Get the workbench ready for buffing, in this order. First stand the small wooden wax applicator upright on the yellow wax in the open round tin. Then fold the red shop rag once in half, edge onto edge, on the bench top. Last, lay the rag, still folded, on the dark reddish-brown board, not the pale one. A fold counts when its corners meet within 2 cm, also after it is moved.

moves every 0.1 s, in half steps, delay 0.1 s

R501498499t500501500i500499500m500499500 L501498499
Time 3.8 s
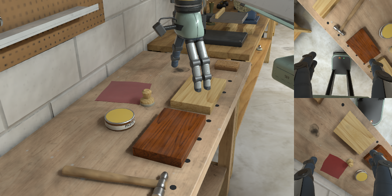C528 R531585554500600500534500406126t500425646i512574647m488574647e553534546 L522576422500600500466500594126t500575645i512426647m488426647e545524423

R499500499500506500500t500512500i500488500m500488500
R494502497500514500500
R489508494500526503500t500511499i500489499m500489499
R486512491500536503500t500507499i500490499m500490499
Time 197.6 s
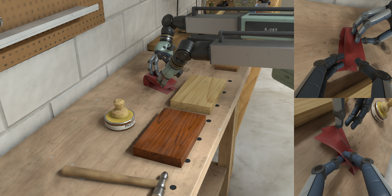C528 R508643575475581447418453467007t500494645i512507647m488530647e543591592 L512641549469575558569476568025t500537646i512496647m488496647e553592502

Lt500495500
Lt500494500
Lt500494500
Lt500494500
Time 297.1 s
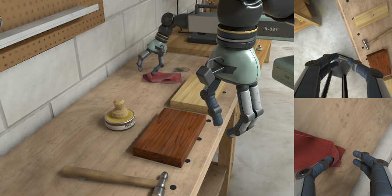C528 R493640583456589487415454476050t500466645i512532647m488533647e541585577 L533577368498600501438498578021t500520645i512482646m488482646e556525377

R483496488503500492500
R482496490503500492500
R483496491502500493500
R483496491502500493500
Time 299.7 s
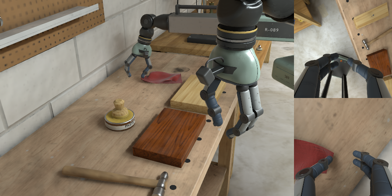C528 R482641578471595492408470474050t500466645i512532647m488533647e522581572 L533577368498600501438498578021t500520645i512482646m488482646e556525377

R549450514498512510500
R579464522497520514500
R598476525497526517500
R608488530497528520500
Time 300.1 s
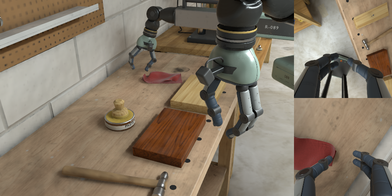C528 R490633581465593493409464481050t500466645i512532647m488533647e537577573 L533577368498600501438498578021t500520645i512482646m488482646e556525377

R610492528498528518500
R594494524498524516500
R573494519498520513500
R544496511
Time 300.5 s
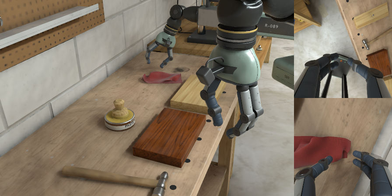C528 R508632585454589498411454497050t500466645i512532647m488533647e559578573 L534577368498600501438498578021t500520645i512482646m488482646e556525377

hold
hold
R500498500
hold
R500498500500502500500t500505500i500495500m500495500
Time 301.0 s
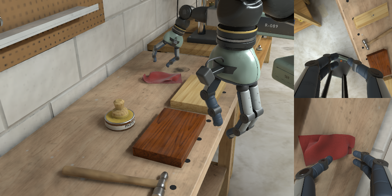C528 R512632587452588500412452500050t500466645i512532647m488533647e562578573 L533577368498600501438498578021t500520645i512482646m488482646e556525377

R497498497501508501500
R493498493501516501500t500505500i500495500m500495500
R489498488501528501500i500498500m500498500
R485498487503536503500t500506499i500495499m500495499
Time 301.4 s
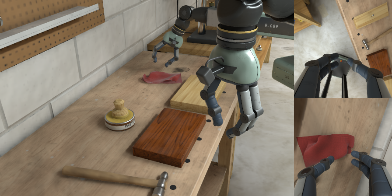C528 R511632586452587504413451507040t500471646i512528647m488528647e561579570 L534577368498600501438498578021t500520645i512482646m488482646e556525377

R483500485503542503500t500501500i500499500m500499500
R481500485503544503500
R481500485503544503500
R481498485503544503500i500501500
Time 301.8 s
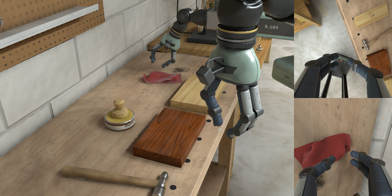C528 R507632584453587518418450528037t500472645i512526647m488526647e558579561 L533577368498600501438498578021t500520645i512482646m488482646e556525377

R482498484504544502500
R482498484504544502500
R479500484503546503500
R481500485503546503500
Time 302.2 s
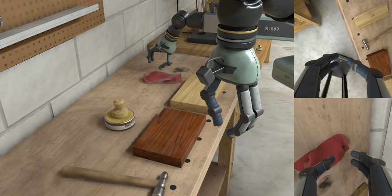C528 R504632582459586531429448547038t500472645i512527647m488526647e553580553 L533577368498600501438498578021t500520645i512482646m488482646e556525377

R481500485503546503500
R481500485503544503500
R481500485503544503500
R481500485503544503500
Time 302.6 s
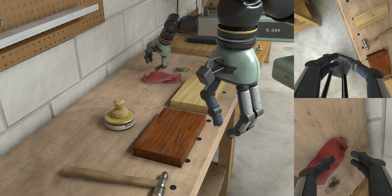C528 R501632580468584543445446564038t500472645i512527647m488526647e545581546 L533577368498600501438498578021t500520645i512482646m488482646e556525377

R481500485504544502500
R479500487504544502500
R479500487503544503500
R478500485503544503500
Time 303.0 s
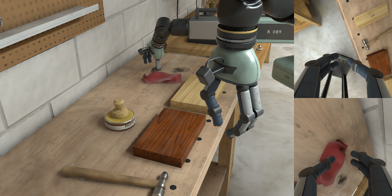C528 R498633577479583552464444575038t500472645i512527647m488526647e535582540 L533577368498600501438498578021t500520645i512482646m488482646e556525377

R481502485503544503500
R481504485503546503500
R481510488503546503500
R482516490503544503500
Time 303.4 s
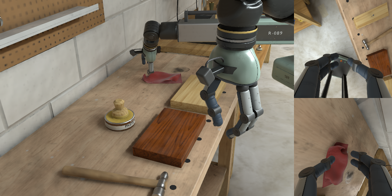C528 R494634575493582557487443581038t500472645i512527647m488526647e524583536 L533577368498600501438498578021t500520645i512482646m488482646e556525377

R486528491504540502500
R490540493503536500500
R493548496501528501500
R496548498501520501500
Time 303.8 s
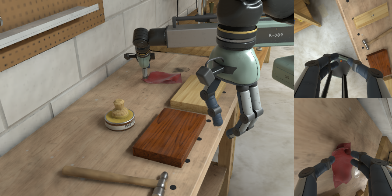C528 R492640574505581559506441581038t500472645i512527647m488526647e514589534 L533577368498600501438498578021t500520645i512482646m488482646e556525377

R499534499500512500500
R501516499500506500500
hold
hold
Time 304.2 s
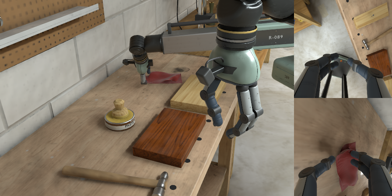C528 R492645574508581558510441580038t500472645i512527647m488526647e512593534 L533577368498600501438498578021t500520645i512482646m488482646e556525377

hold
R498502507
R498506513
R499506520
R501502521
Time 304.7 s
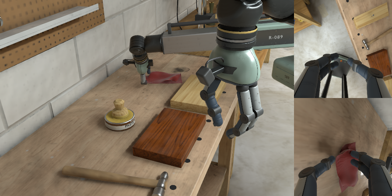C528 R492646575508581558510441580038t500472645i512527647m488526647e512594536 L533577368498600501438498578021t500520645i512482646m488482646e556525377

R504498521
R505494520
R507490519
R504486516
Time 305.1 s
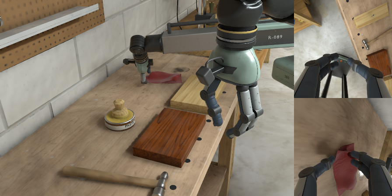C528 R493646579508581558510441580038t500472645i512527647m488526647e512593539 L533577368498600501438498578021t500520645i512482646m488482646e556525377

R504490510
hold
R501496501
hold
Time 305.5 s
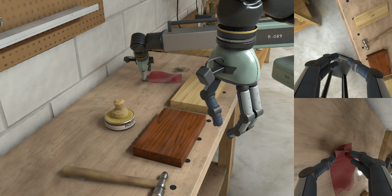C528 R493644581508581558510441580038t500472645i512527647m488526647e513593540 L533577368498600501438498578021t500520645i512482646m488482646e556525377

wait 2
R499488490t500504500i500496500m500497500
R499478482500498500500t500503499i500497499m500497499
R499472482496490498500t500504500i500497500m500497500
R500470492493480496500t500503499i500498499m500497499
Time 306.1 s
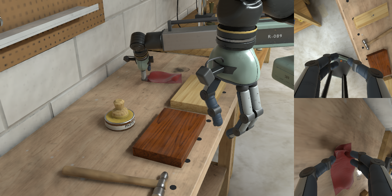C528 R493642579508581558510441580033t500475645i512524646m488524646e513590538 L533577368498600501438498578021t500520645i512482646m488482646e556525377

R501474504489470491500t500499500i500501500m500501500
R504474513488464490500t500503499i500497499m500497499
R504476516486460488500t500499501i500501501m500501501
R505478517486458488500t500504500i500498500m500497500
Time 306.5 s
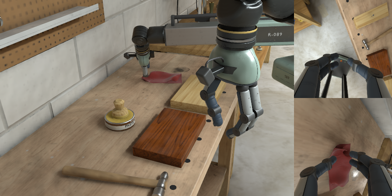C528 R493638579502584554492446584030t500476645i512523646m488523646e517585542 L533577368498600501438498578021t500520645i512482646m488482646e556525377

R502484514486458488500t500507498i500495499m500495499
R501490510485460490500t500499500i500499500m500500501
R501494507485460490500t500497501i500501501m500502501
R501496504485460490500m500503501
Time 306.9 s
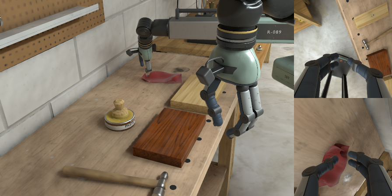C528 R493636582495589546468455583024t500479644i512521646m488521646e520581548 L533577368498600501438498578021t500520645i512482646m488482646e556525377

R501498504486458488500
R500498503486458488500
R499500501485458490500
R500498503485460490500
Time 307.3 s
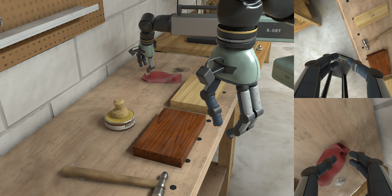C528 R493636582491593536445465576030t500476646i512523647m488523647e522579553 L533577368498600501438498578021t500520645i512482646m488482646e556525377

R498500504485460490500
R498500504486460488500
R499500501486458488500
R500500503486458488500
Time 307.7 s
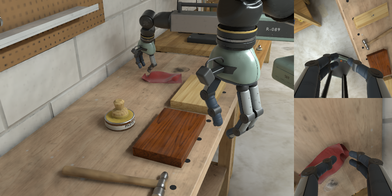C528 R492636582490596525426476562030t500476646i512523647m488523647e522578559 L533577368498600501438498578021t500520645i512482646m488482646e556525377

R499500501485458490500
R498500504483460488500
R499500501483460488500
R499500501486460488500
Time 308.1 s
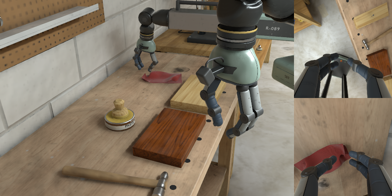C528 R492637583492599514411487544030t500476646i512523647m488523647e520577566 L533577368498600501438498578021t500520645i512482646m488482646e556525377

R499502501486460488500
R498502504486460488500
R497500503489466491500
R499500501490474493500
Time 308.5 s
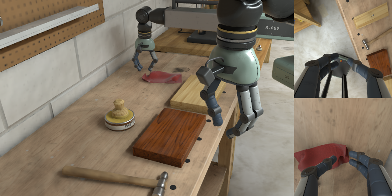C528 R492637583497600504402496521030t500476646i512523647m488523647e516577571 L533577368498600501438498578021t500520645i512482646m488482646e556525377

hold
hold
hold
hold
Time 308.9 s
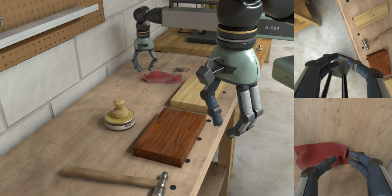C528 R492638583499600501401499513030t500476646i512523647m488523647e515577572 L533577368498600501438498578021t500520645i512482646m488482646e556525377

R498512504500500506500
R498526510501500510500
R498536513501500513500
R500536511501500510500
R498534507
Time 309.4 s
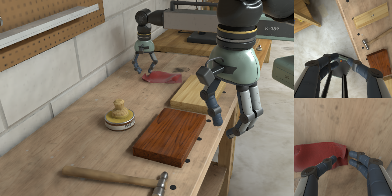C528 R491642584494600501401494513030t500476646i512523647m488523647e518582574 L533577368498600501438498578021t500520645i512482646m488482646e556525377

R500528503500500503500
R500516500
hold
hold
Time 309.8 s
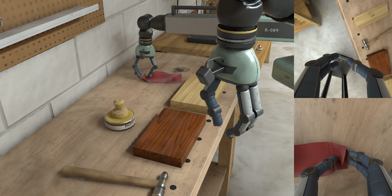C528 R491647585492600501401492513030t500476646i512523647m488523647e519585574 L533577368498600501438498578021t500520645i512482646m488482646e556525377

hold
R501498499t500505500i500494500m500494500
R503498500
R504498499t500506500
R507498499t500505500i500494500m500494500
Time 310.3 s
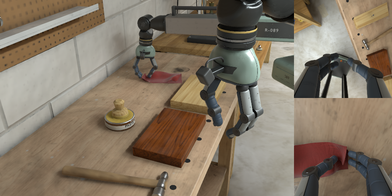C528 R491647585492600501401492513021t500480646i512518647m488518647e519585574 L533577368498600501438498578021t500520645i512482646m488482646e556525377

Rt500505500i500494500m500494500
Rt500505500i500494500m500494500
Rt500505500i500494500m500494500
R501496499t500505500i500494500m500494500
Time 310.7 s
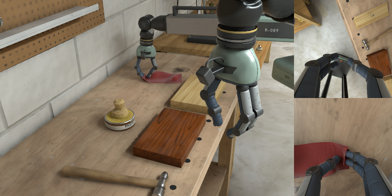C528 R492647585492600501401492513010t500486646i512512647m488512647e520585574 L533577368498600501438498578021t500520645i512482646m488482646e556525377

Rt500505500i500494500m500494500
Rt500505500i500494500m500494500
Rt500505500i500494500m500494500
Rt500506499i500493499m500493499
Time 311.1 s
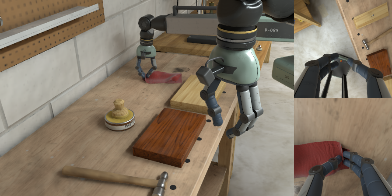C528 R492647585492600501401492513000t500490646i512507648m488507648e520585574 L533577368498600501438498578021t500520645i512482646m488482646e556525377

Rt500503499i500495499m500495499
Rt500508497i500493497m500493497
Rt500512494i500489495m500490495
Rt500515493i500487494m500488494
hold
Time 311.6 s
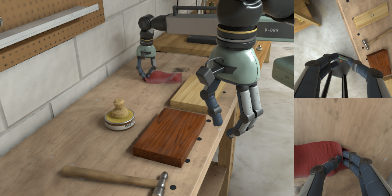C528 R492647585492600501401492513000t500490646i512506648m488505648e520585574 L533577368498600501438498578021t500520645i512482646m488482646e556525377

hold
R500488500
R499478501
R497470503
R497468503
R497468506
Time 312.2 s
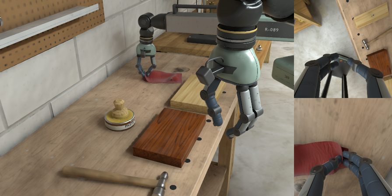C528 R492644585492600501401492513000t500490646i512506648m488505648e519582574 L533577368498600501438498578021t500520645i512482646m488482646e556525377

R498470510
R498476516
R501480518
R501486513
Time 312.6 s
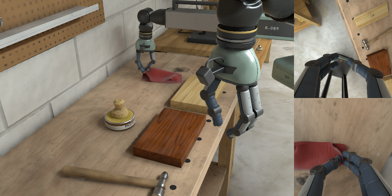C528 R491639587492600501401492513000t500490646i512506648m488505648e519578576 L533577368498600501438498578021t500520645i512482646m488482646e556525377

hold
hold
hold
R500498508501500501500
R501498516501500504500
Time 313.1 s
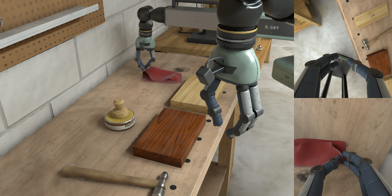C528 R491638589492600501401492513000t500490646i512506648m488505648e519577577 L533577368498600501438498578021t500520645i512482646m488482646e556525377

R501500521500500506500
R502500523500500506500
R501500521501500507500
R501500518
